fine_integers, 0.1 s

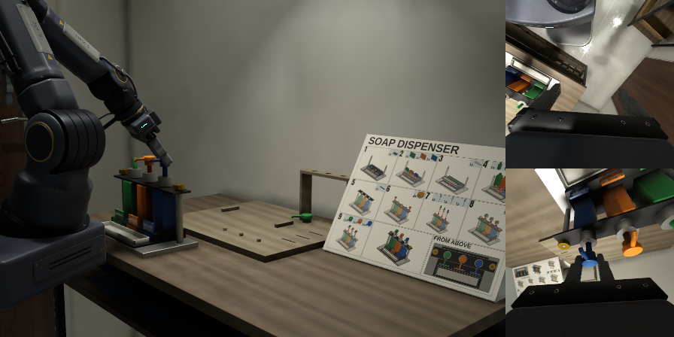R 424 -189 987, 42 -39 -82, 69 73 1, 28. L 310 232 1124, 0 0 -100, 0 100 0, 110. Base. Camera -790 -903 1192, 92 37 -16, 37 -93 0
42409,-18897,98714,9473,23722,-2878,2788,31005,23150,112354,0,-31410,12,11000,0,0,0

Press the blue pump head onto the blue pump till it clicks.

42270,-18969,97571,9520,23836,-2869,1896,31024,23141,112347,0,-31408,-5,11000,-7,16,4
